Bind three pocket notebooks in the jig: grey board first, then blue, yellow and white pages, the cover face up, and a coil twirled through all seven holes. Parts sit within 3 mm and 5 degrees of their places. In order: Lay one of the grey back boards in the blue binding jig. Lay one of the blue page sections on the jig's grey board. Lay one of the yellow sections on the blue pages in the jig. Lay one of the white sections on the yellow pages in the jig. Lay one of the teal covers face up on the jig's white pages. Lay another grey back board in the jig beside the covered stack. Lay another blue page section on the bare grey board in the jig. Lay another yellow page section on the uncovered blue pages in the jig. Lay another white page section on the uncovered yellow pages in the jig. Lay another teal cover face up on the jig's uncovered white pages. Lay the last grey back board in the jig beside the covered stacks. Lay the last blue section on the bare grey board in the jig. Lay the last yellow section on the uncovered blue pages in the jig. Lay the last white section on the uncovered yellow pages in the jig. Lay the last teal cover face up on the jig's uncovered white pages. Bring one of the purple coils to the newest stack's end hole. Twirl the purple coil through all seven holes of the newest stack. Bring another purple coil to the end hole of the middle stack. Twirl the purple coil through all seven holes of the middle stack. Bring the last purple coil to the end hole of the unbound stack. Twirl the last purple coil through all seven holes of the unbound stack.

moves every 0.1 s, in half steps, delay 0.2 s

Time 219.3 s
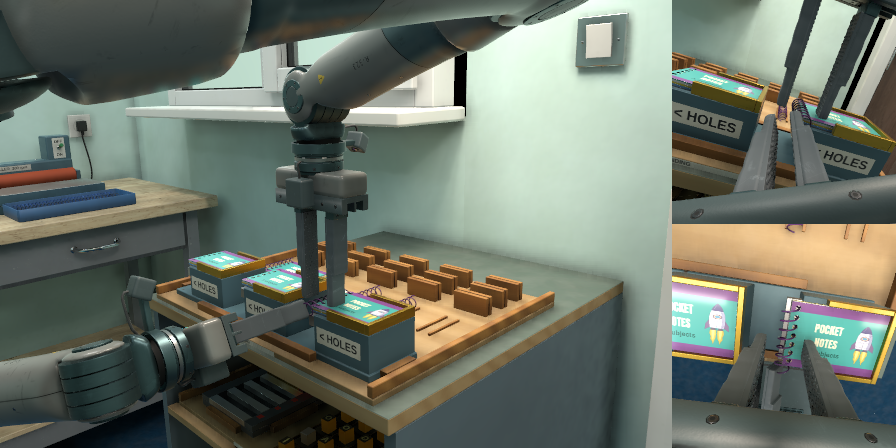C513 R494571437499600500569501428040e540475371 L486573436572500569566471431015e362589424

L505478493593500586500e537486545
L509480491593500586500e538486543
L511482490590500584500e542486541
L512484488590500584500e544484538
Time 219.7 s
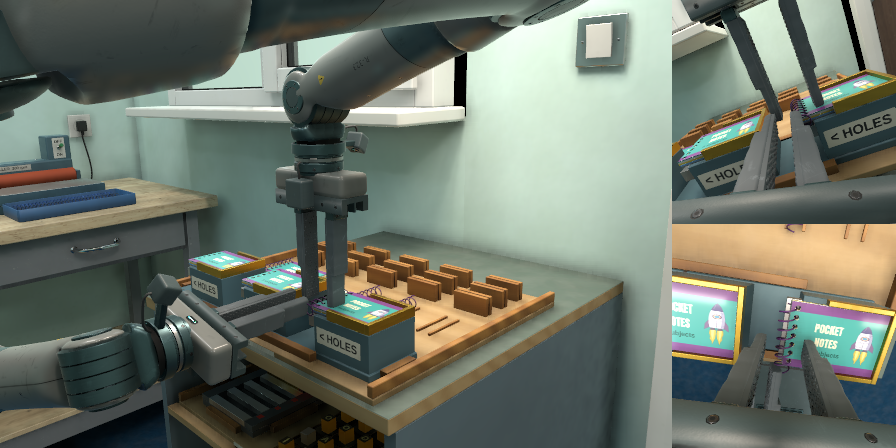C513 R494571437500600500569500428040e540475371 L487570436572500569563539433015e366587431

L512488488592500584500e545484536
L512494486593500586500e545484536
L512498486593500586500e545484534
L512500488593500586500e545482534
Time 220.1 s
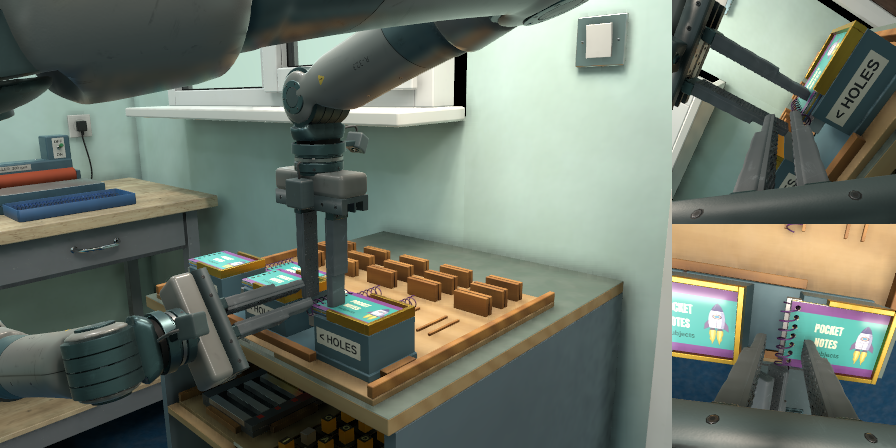C513 R494571437500600500569500428040e540475371 L489567434573499569532589467015e373584437

L512502488588500583500e541482533
L511504490586500581500e539480531
L509506489590500582500e541480531
L509508489593500586500e541478533
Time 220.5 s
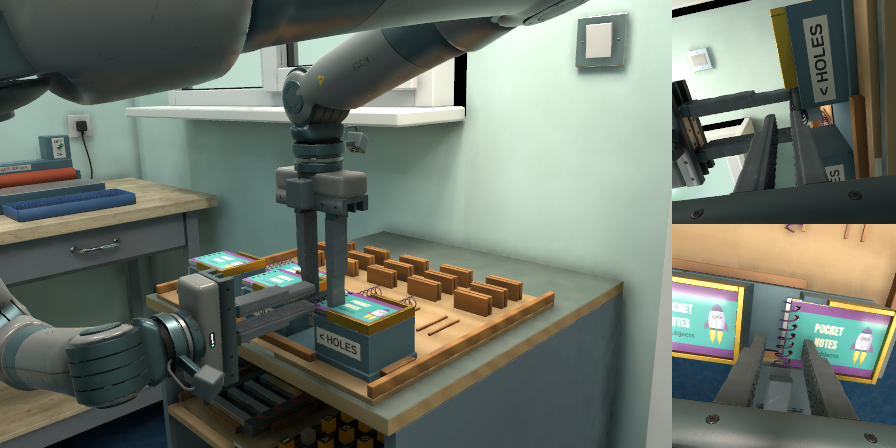C513 R494571437500600500569500428040e540475371 L491568433573500569486598515015e380581442

L507508491581500578500e536480529
L503508494565500562500e527482522
L501504496539500537500
L500502498
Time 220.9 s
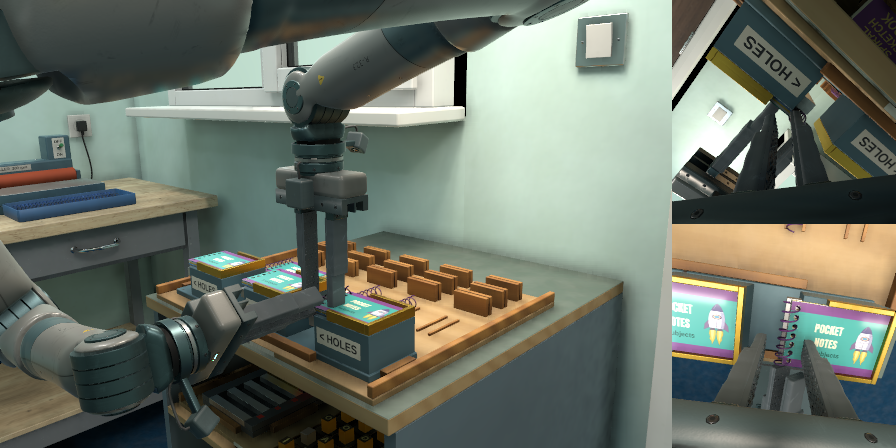C513 R494571437500600500569500428040e540475371 L492569431573500569448565555015e386578446

L498500498507500507500
hold
hold
hold
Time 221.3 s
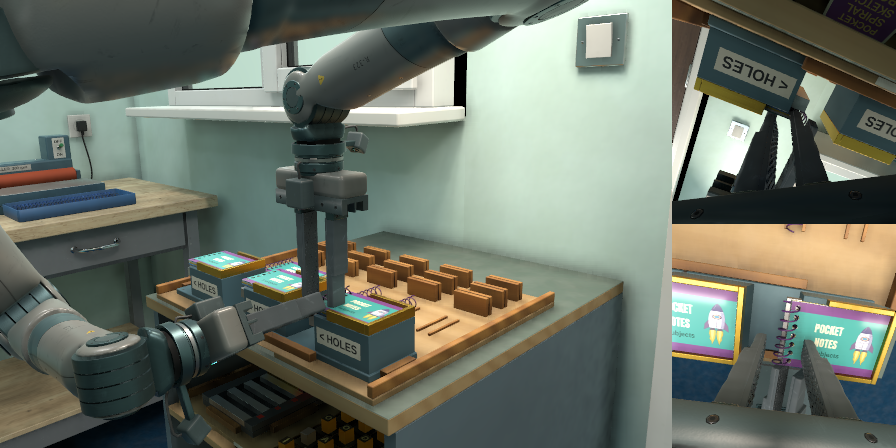C513 R494571437500600500569500428040e540475371 L492570431573500569441551563015e387578447

hold
hold
hold
hold
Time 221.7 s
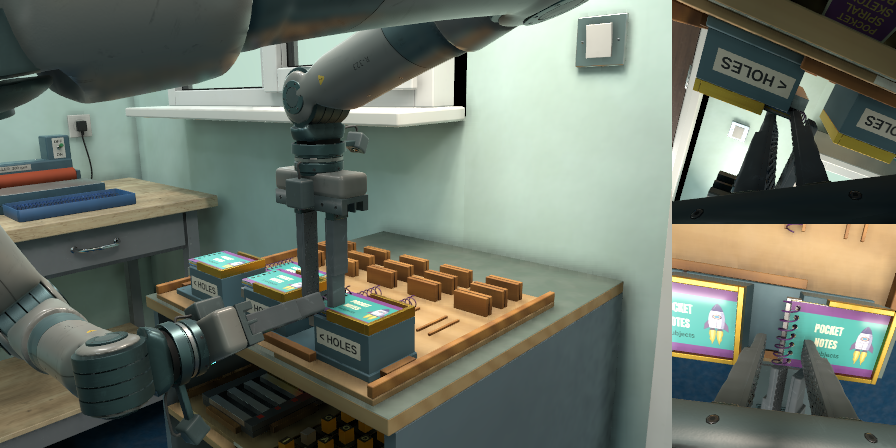C513 R494571437500600500569500428040e540475371 L492570431573500569441551563015e386578447

R500480498 L497498494
R506462499 L492498489
R538448501 L483496480
R577448501 L474496469495500495500
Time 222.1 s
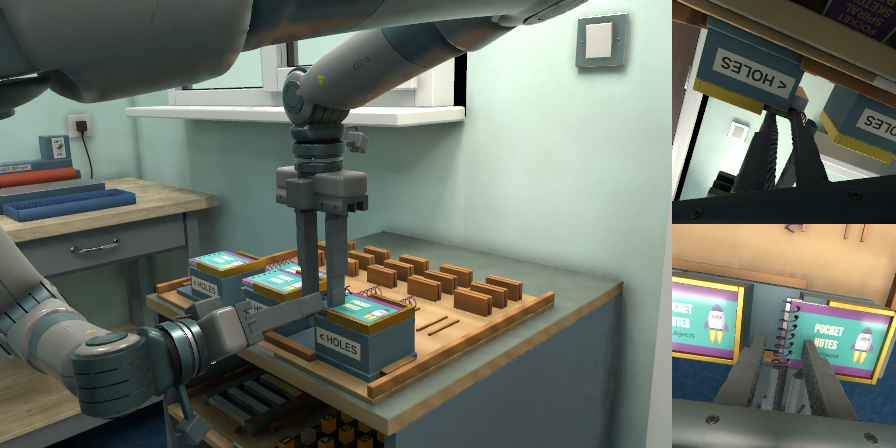C513 R494570437499600500569500428040e540474371 L492570431573500569441551563015e386578447

R616458504e532486455 L465498466465500468500e472522474
R638470503 L463502467431500437500e456528462
R650478505500500498500 L462502471403500411500e443530453
R652484505 L460504473391500398500e438530448
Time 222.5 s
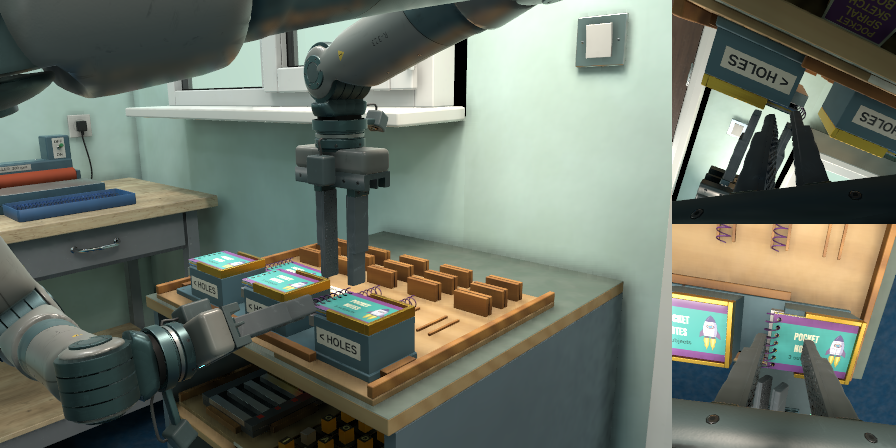C513 R507563438499600500569501428040e545471364 L488570427573500568446561558015e383581443

R650502505 L458504472386498395500e436528446
R646522506 L458504472386498393500e438524448
R636546505 L460502471384498393500e441520450
R622562503 L460504473384498393500e443518451
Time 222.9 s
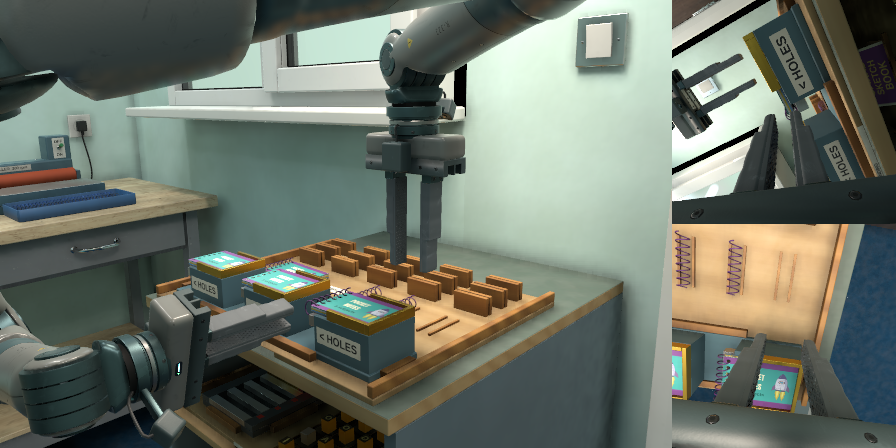C513 R531561439500600500569500428040e550474359 L481570423573500568492599508015e373586434

R595562503 L460504473384500393500e443514453
R567548501 L460504473391500398500e448512457
R538528501 L471502480421500424500e464506471
L482500488
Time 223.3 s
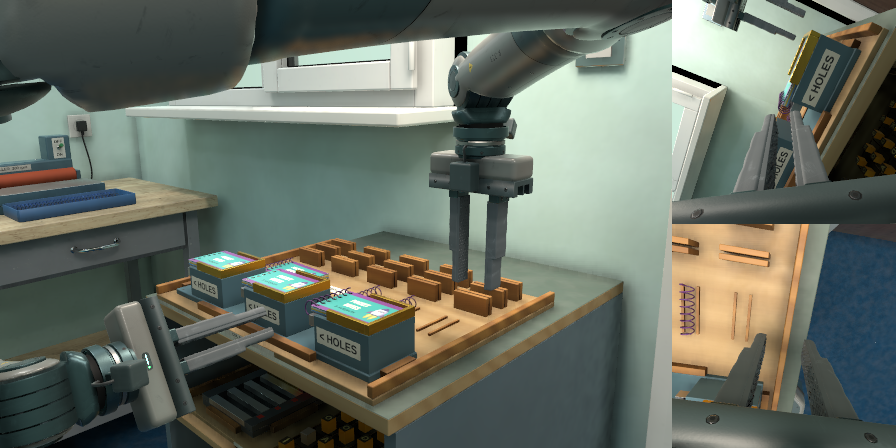C513 R550570440499600500569500428040e551482358 L475571418573501569547573450015e363588426

L493498495481500482500
hold
hold
hold
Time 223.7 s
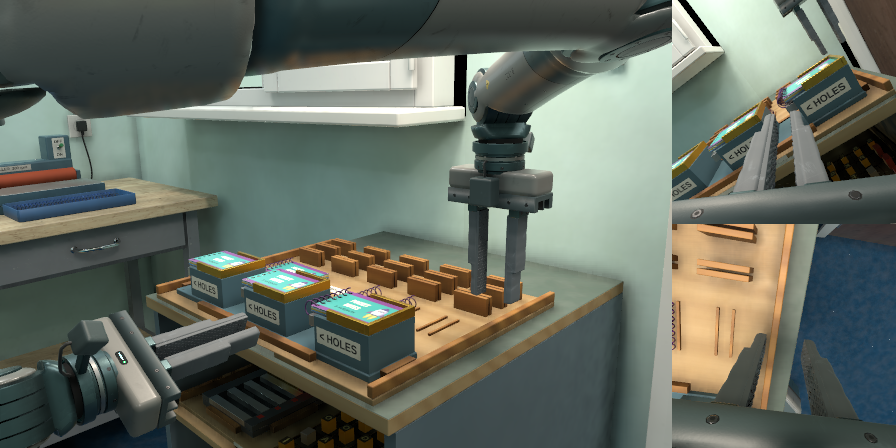C513 R553573441500600500569500428040e551483358 L472572416573500568562542434015e361589424

R498498498
hold
hold
R498498500
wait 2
R498498498
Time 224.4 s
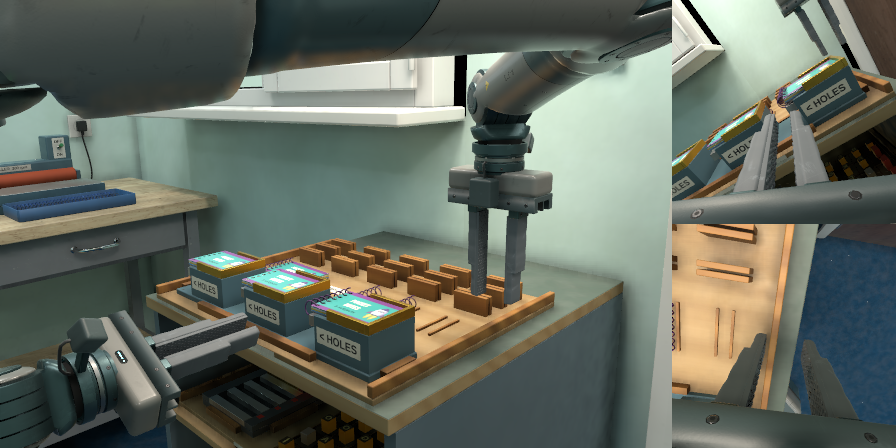C513 R553573441500600500569500428040e551483358 L472572416573500568562542434015e361589424

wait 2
B500504500
B500515500
B500530499
L493500505 B501545498
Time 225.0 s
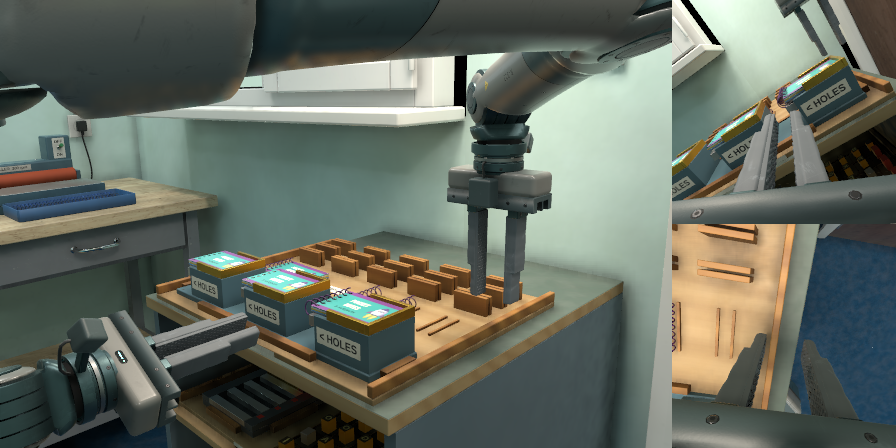C513 R553573441500600500569500428040e549483360 L472571417573500568562542434015e359589426

B501554498
B501557499
B501553499
B501545499
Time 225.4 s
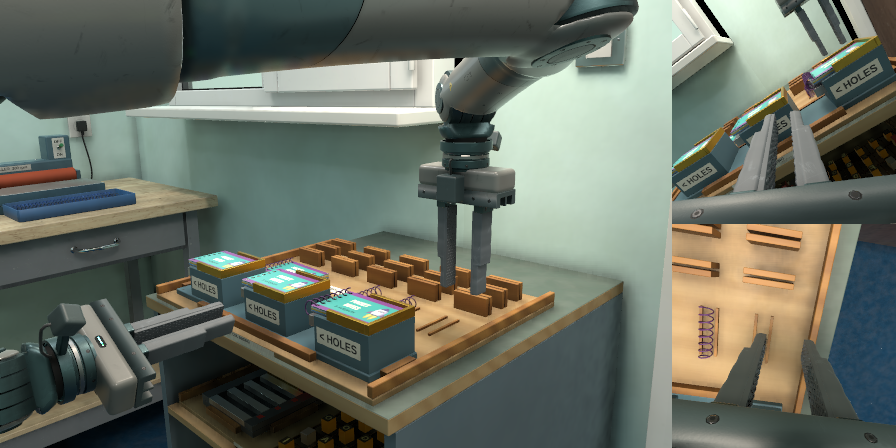C513 R539573455500600500569500427040e535483375 L459572431573500568562542434015e345588442

B500532499
B500516500
hold
hold
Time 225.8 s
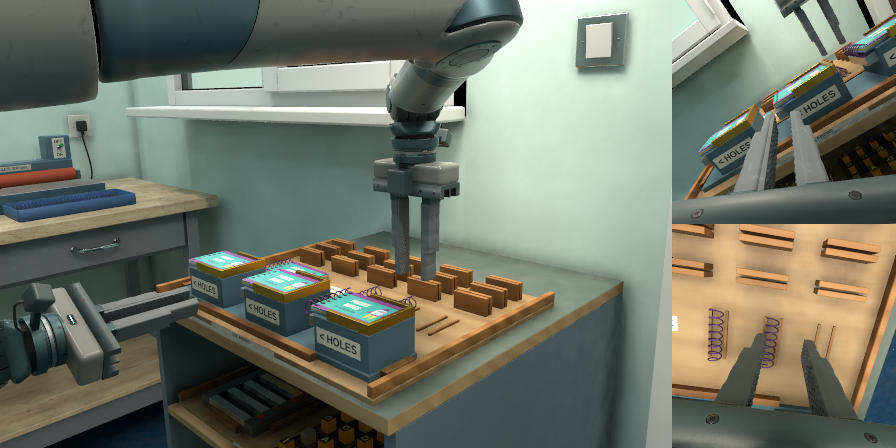C513 R528573468500600500569499427040e525483385 L447572444574500568561542433015e336589453

hold
hold
hold
hold
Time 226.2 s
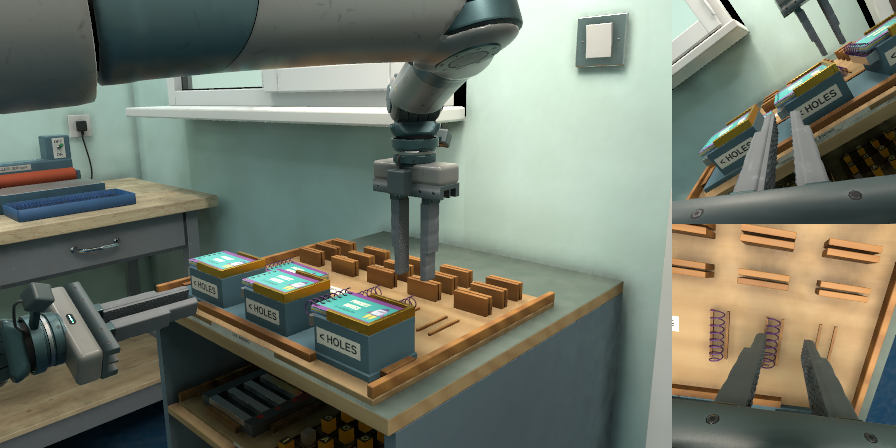C513 R529573467500600500569500427040e526483385 L448572443573500568561542433015e336589452

hold
hold
hold
hold
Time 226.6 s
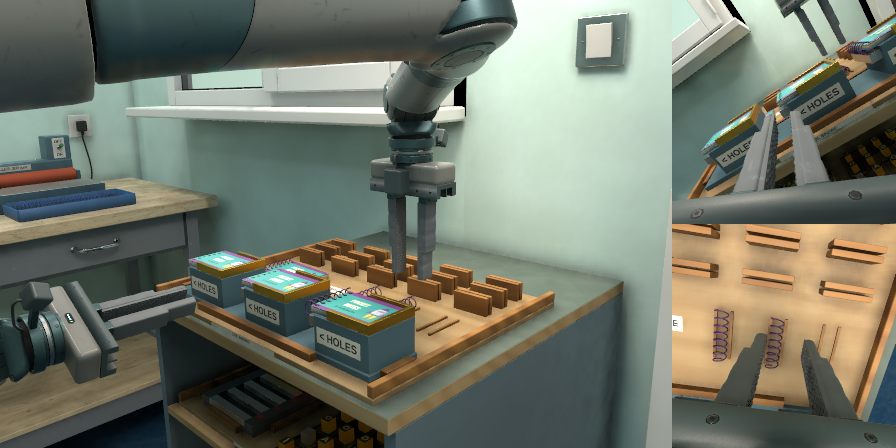C513 R528573468500600500569500427040e525483385 L447572444573500568562542433015e336589452

hold
R492514501
R486530504
R483552506
R485560508
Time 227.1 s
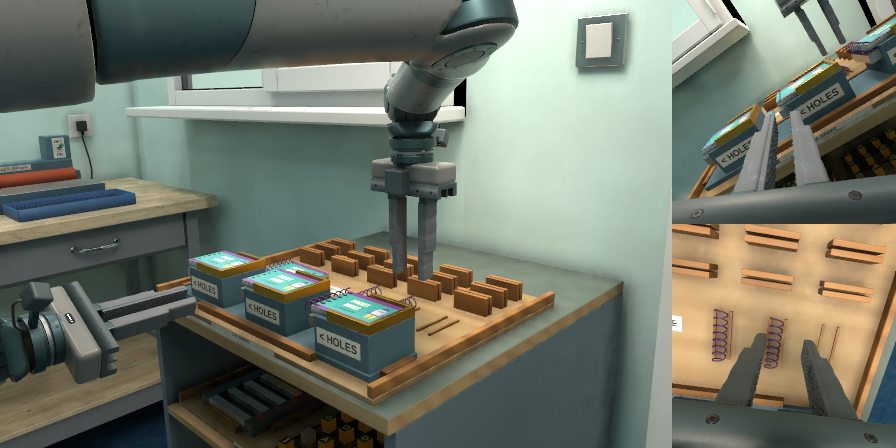C513 R528574468500600500569500427040e525484386 L447572444573500568562542433015e336589452

R488562504
R494552501
R496536499
hold
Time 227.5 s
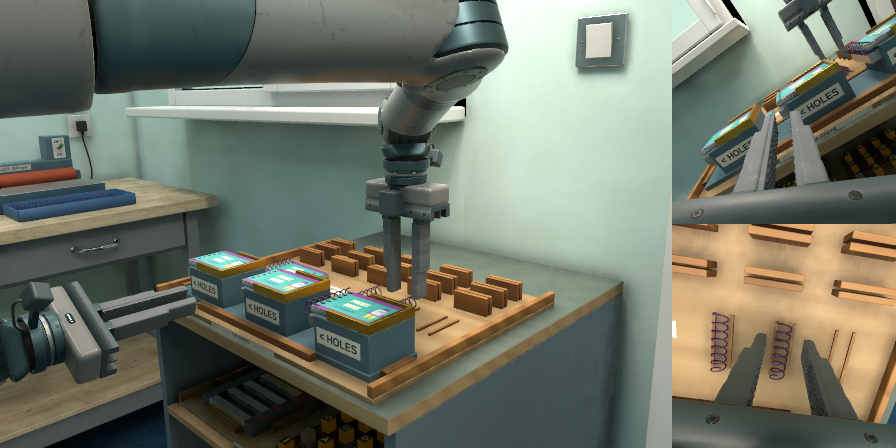C513 R526584469500600500569500427040e524490388 L447572444573500568562542433015e336589452

hold
hold
hold
R500498498500500500478 L500498498500500500519
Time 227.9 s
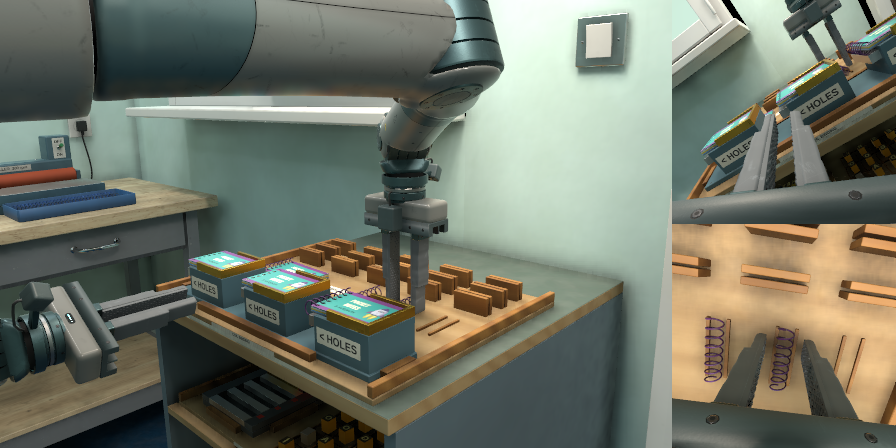C513 R526587469500600500569500427040e524492388 L447572444573500568562542433015e336589452

hold
hold
hold
R498494498 L498498498495500495500
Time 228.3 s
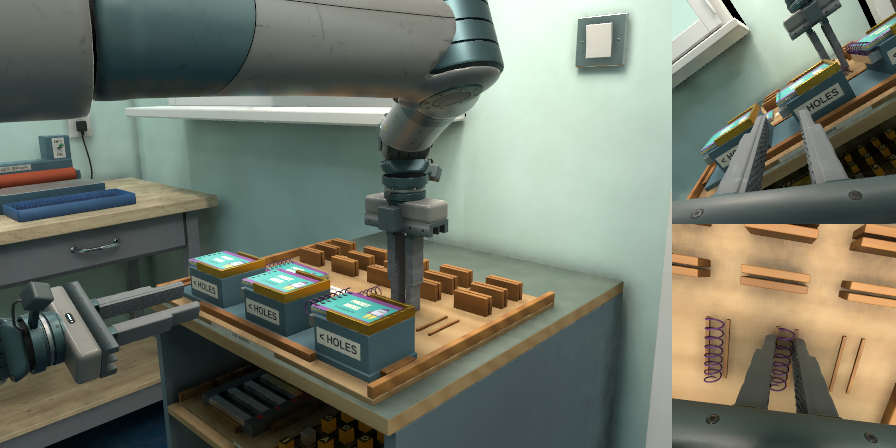C513 R526587469500600500569500427020e524492388 L448572444573500568562542433034e336589452

R498478498 L496498501467500468500
R498454498 L494500503433498439500e484502490
R492418497502500502500 L492500503408498416500
R479388495505500503500 L492498501396498403500e479502483
R444378488512500512500 L492498501391498400500e477502483
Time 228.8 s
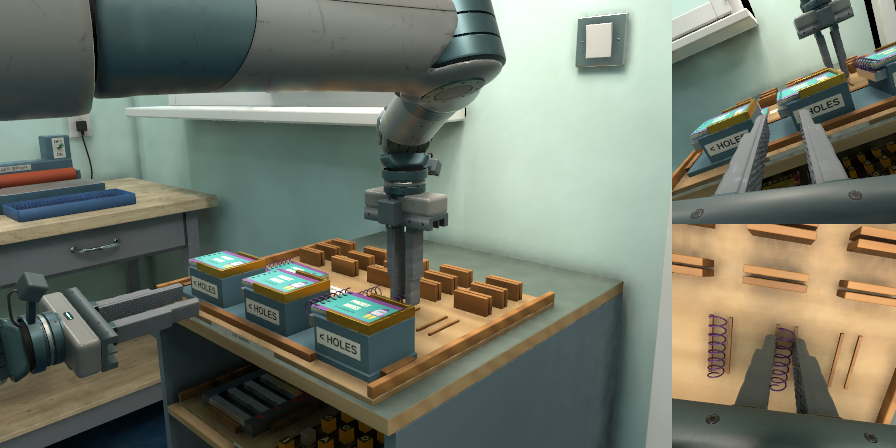C513 R525582469500600500569500427020e524489388 L447572444573500568568506427034e334589451

R405386483521500521500 L492498503391498398500e479502483
R367410476530500528500 L492500503389500398500e477502483
R345434471535500534500e542482411 L492498503391498398500e477502483
R332460469537500535500 L492498503391500398500e477500481
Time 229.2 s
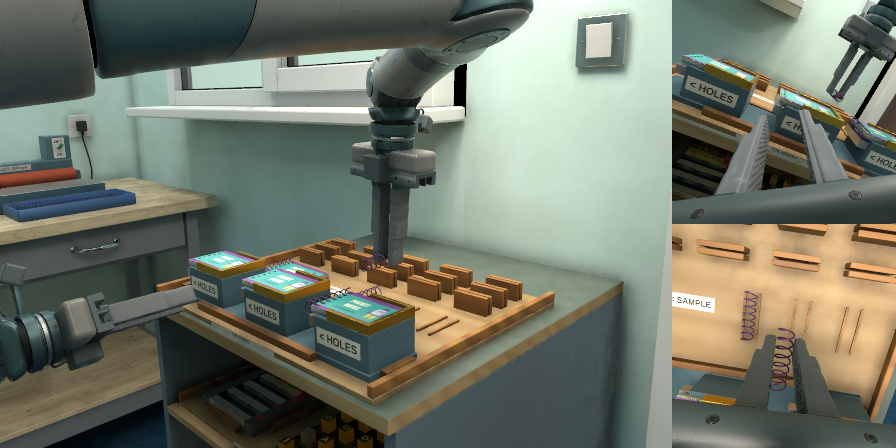C513 R513564467492599510568513428020e529479378 L446572445573500569550431448034e330589447

R326480468538500539500 L492498503395498401500e479500483
R322494468538500539500 L492500503423500428500
R322500468538500539500
R328502469538498539500
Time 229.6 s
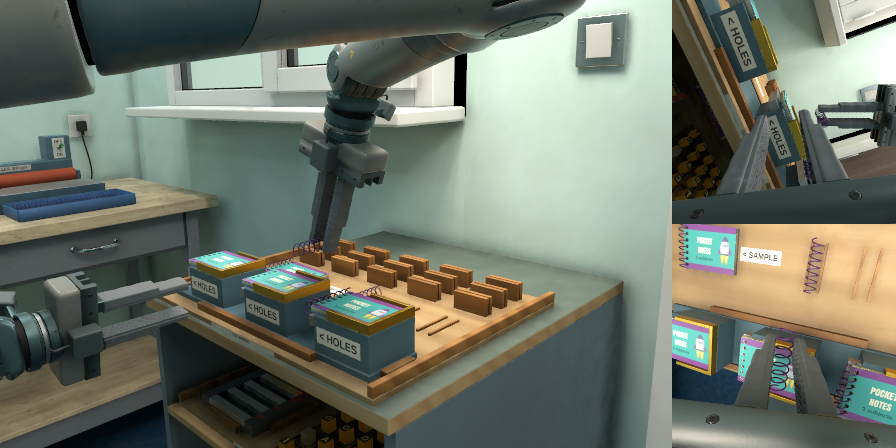C513 R487559462474592530563540433020e535480365 L445572446573500569503400498034e326589444

R340504470535498535500 L498498498495500495500
R371514475528498530500
R407528483521500521500e502564488 L500498498
R446542491512500514500e497558496
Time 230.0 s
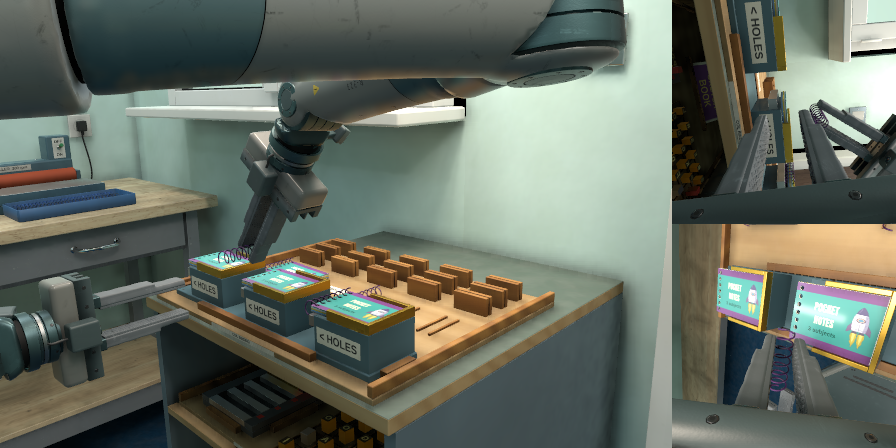C513 R462560458458578546554562443020e538491359 L445572446573500569495400505034e326589444

R473552496507500507500
R490554499
R498550500
R500534502
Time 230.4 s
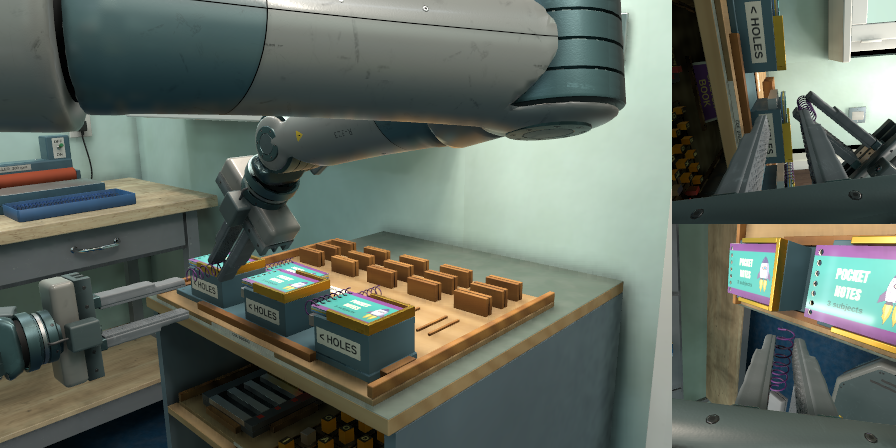C513 R456568457453573550550568447020e538499358 L445572446573500569495400505034e326589444

hold
hold
hold
hold
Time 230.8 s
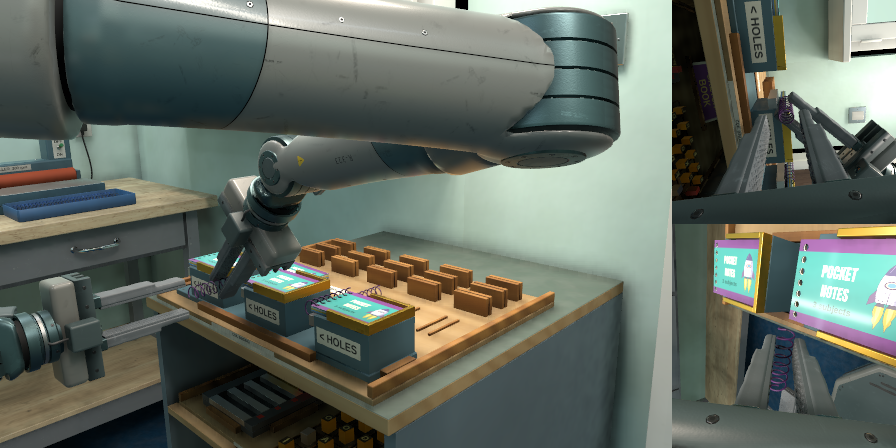C513 R456572457453573550550569447020e537503358 L445572446573500569495400505034e326589444

L507496507
L516494516
R498498498 L526494525
L530496528
L530498526
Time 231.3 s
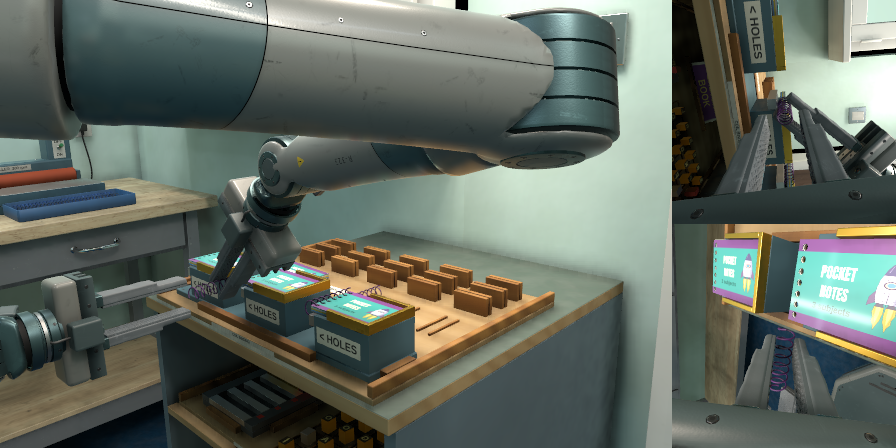C513 R456572457453573550550569447020e537503358 L446571447573500569495400505034e328589445

L525500523e525500523
L516498516
hold
L502498502498500500500
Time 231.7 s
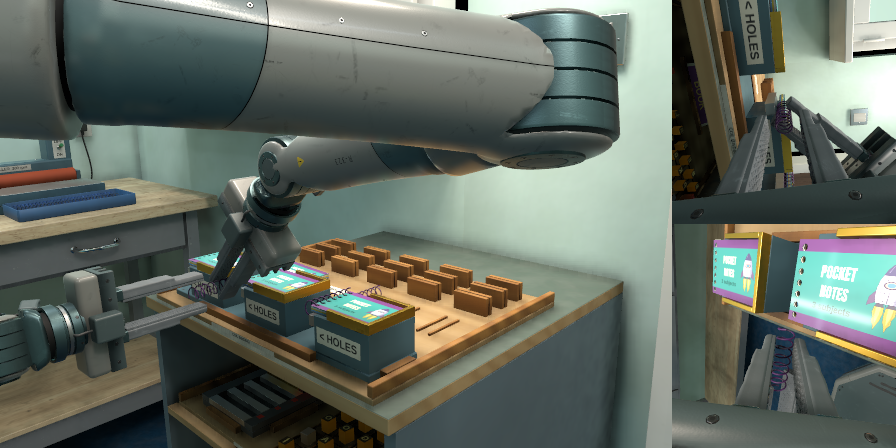C513 R456572457453573550550569447020e537503358 L451571451573500569495400505034e331589448

hold
hold
hold
L498498500500500500484
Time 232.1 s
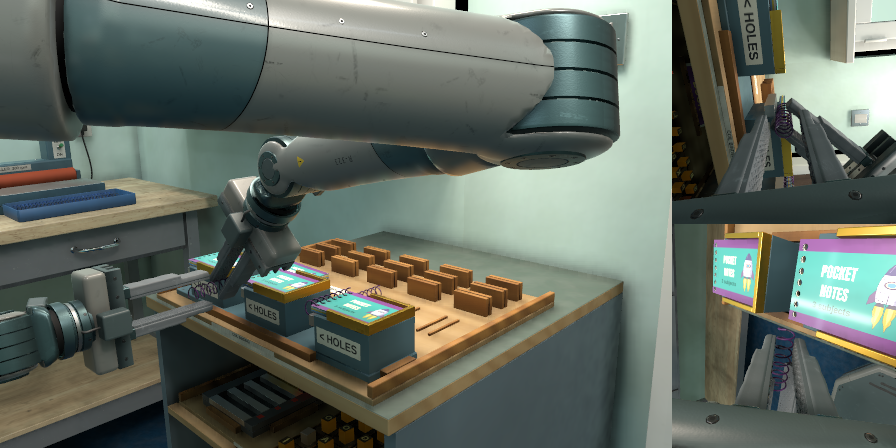C513 R456572457453573550550569447020e537503358 L452571452573500569495400506034e332589448

hold
hold
hold
hold
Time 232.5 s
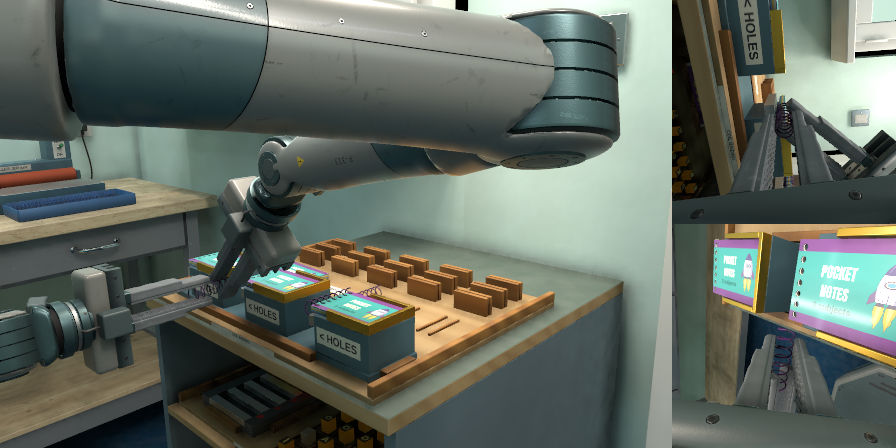C513 R456572457453573550549569447020e537503358 L452571452573501569495400506019e332589448

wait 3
L498500498
hold
hold
R500498498500500500520
hold
hold
R498498498
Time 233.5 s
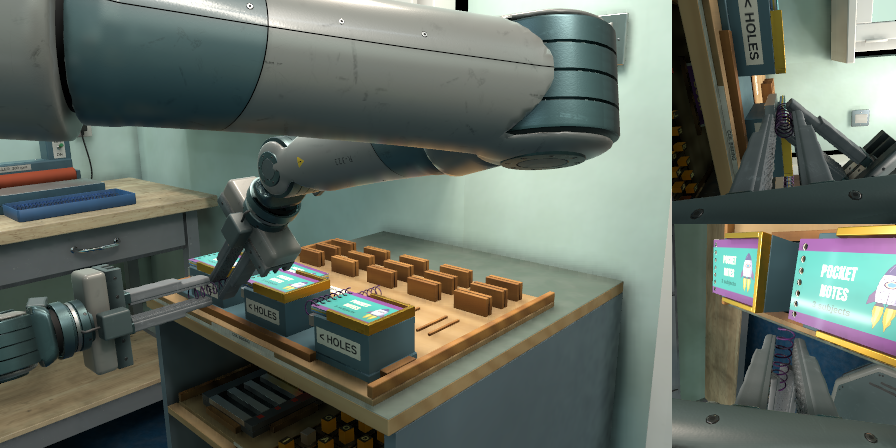C513 R456572457453573550549569447040e537503358 L452571452573501569495400506019e332589448

R501492496 L498498500
R505480489
R511468488495498495500
R513462492484498484500 L498498498
R512464502472498474500e484408571
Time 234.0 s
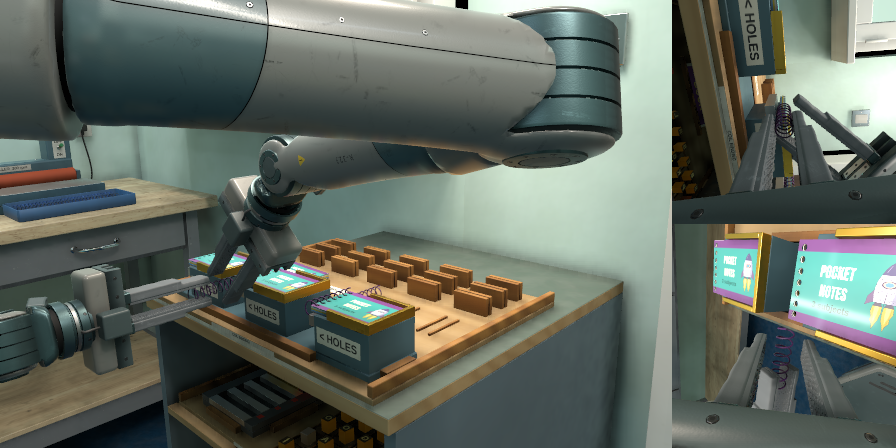C513 R457571456453573550549569447040e538501357 L452571452573501569495400506019e332589448

R508474513461500463500e465392608
R505482522456500458500e444390633
R505488523454500456500e425398644
R510490525451500454500
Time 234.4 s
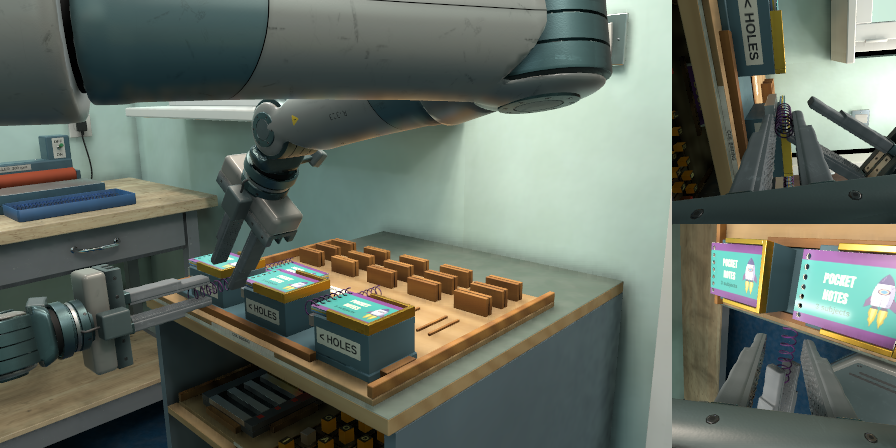C513 R459566457464585538559552438040e533486371 L452571452573501569495400506019e332589448

R520496528451500454500
R526502527456500458500
R532508524465500466500
R527510517477500477500
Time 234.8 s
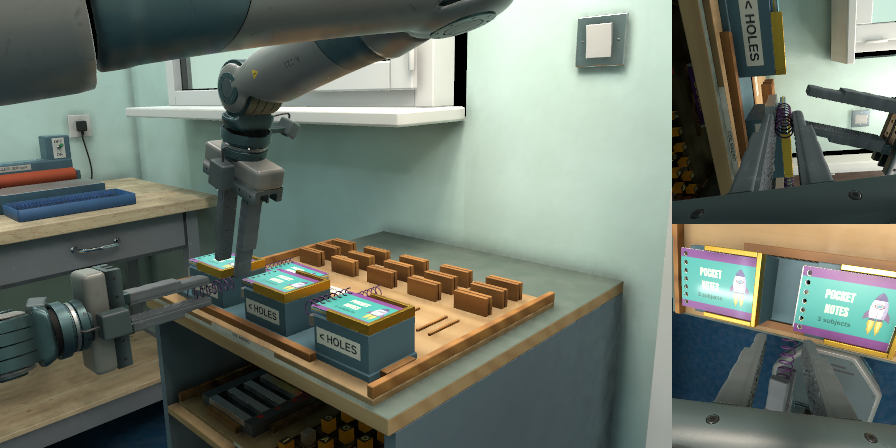C513 R461565462487598513568519429040e519473392 L451571452572501569495400506019e332589448

hold
R508502503
hold
hold
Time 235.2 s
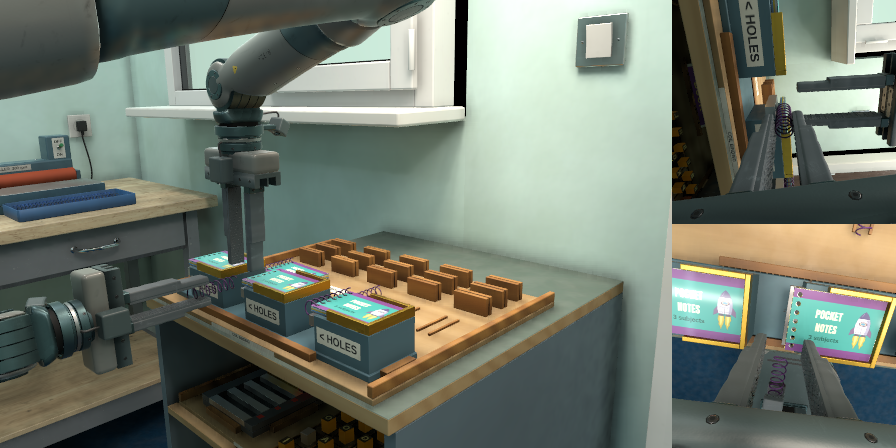C513 R465567465499600500569500427040e512472400 L451571453573501569495400506019e332589448

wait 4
R501500496
hold
hold
hold
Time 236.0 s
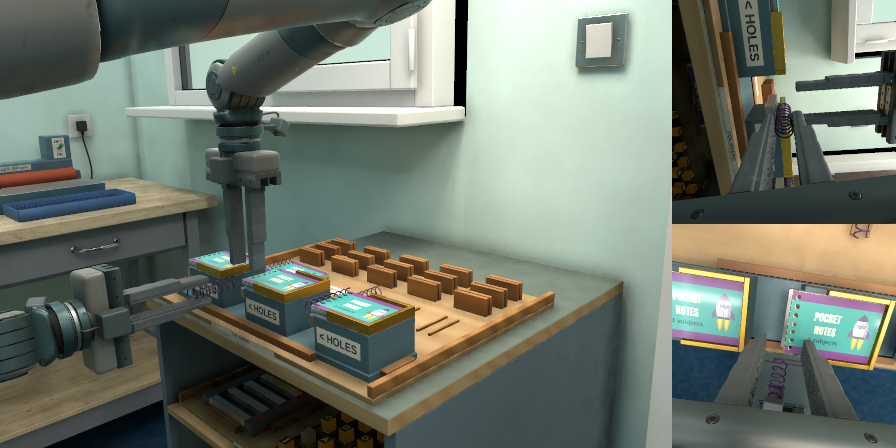C513 R465567465500600500569500427040e512472400 L451571453573501569495400506019e332589448

R500498498
hold
R500498498500500500460
R497504496 L504500501
R495508497 L511502505
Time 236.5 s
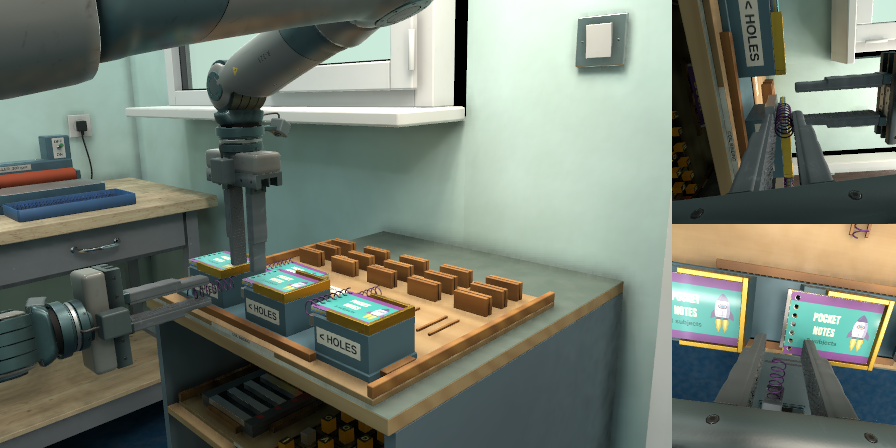C513 R465567465500600500569500427023e513472400 L451571453573501569495400506019e332589448

R495508497502500498500 L513502506502500498500
L513502506
L511500507
L509500507
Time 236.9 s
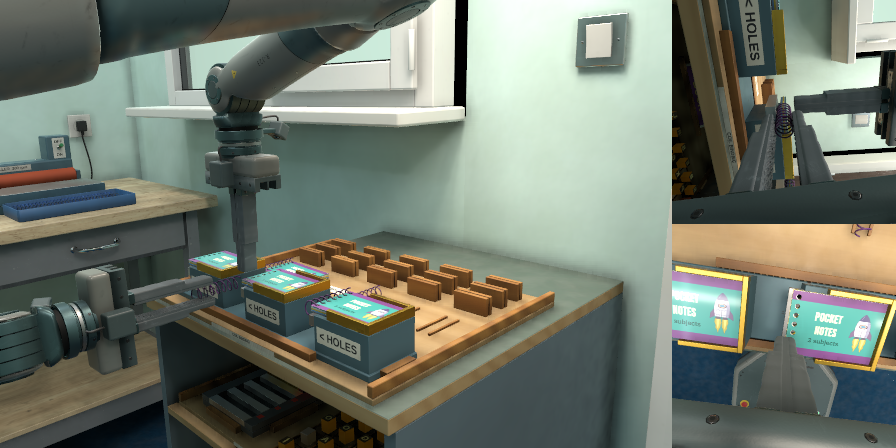C513 R465568465500600500569500427000e512473400 L453572454573500569495400505019e333589449

hold
L502498502503500504500
L500498500523500523500
L500498498546500544500e515496520
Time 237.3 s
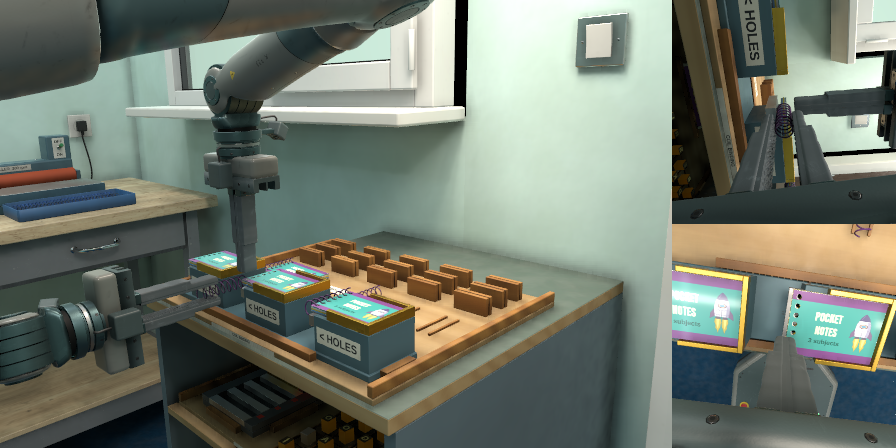C513 R465568465501600500569500427000e512472400 L454572455573500569495400505019e333589449

L502498498565500560500
L502498498574500566500e521492531
L502498500576500570500
L500498500577500572500e521488533
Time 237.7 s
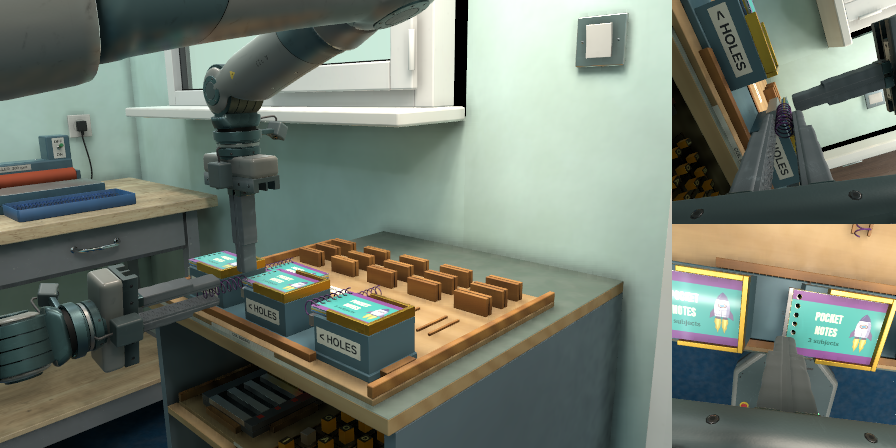C513 R465568465501600500569500427000e512472400 L455572455573500569522405476019e335589453

L500498500577500572500
L500498498577500572500e521488533
L502498498576500570500
L502498498576500570500e523490531
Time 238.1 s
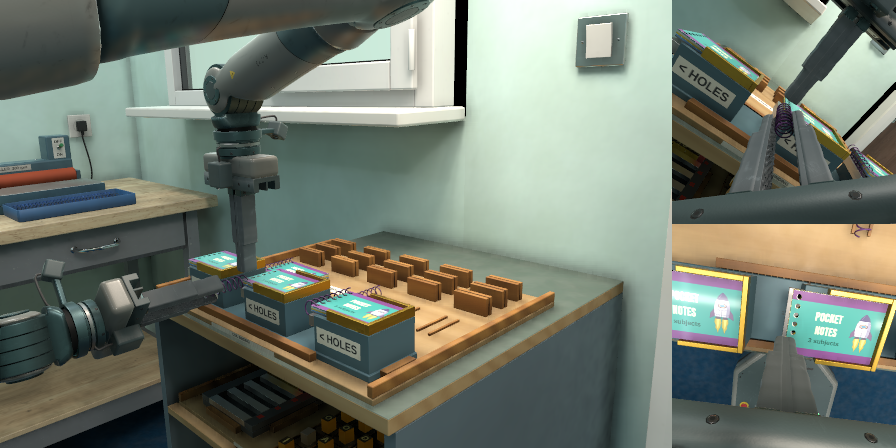C513 R465568465501600500569500427000e512472400 L455572455573500569554439442019e338587457

L502498500578500570500
L500498500579500574500e523488531
L500498500588500583500
L500498498598500591500e529484536
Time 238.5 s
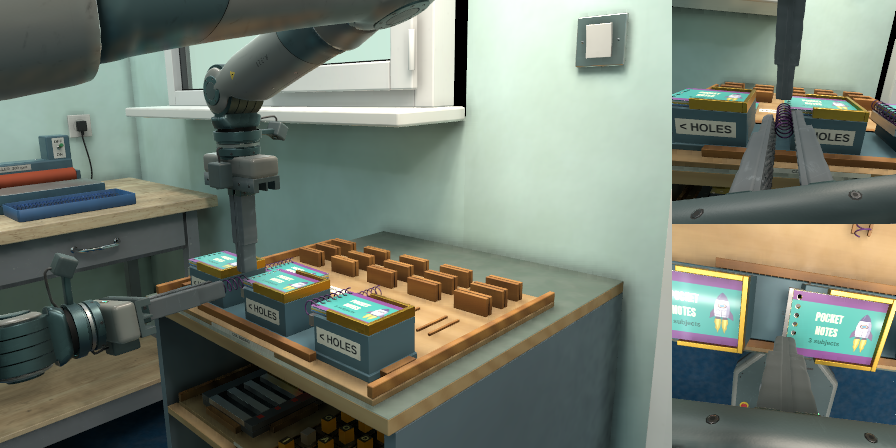C513 R465569465501600500569500427000e512472400 L455572455573499568568492427019e341585462

L502500500607500598500
L502500500609500602500e536480541
L502500500611500602500
L500498500611500602500e538478539
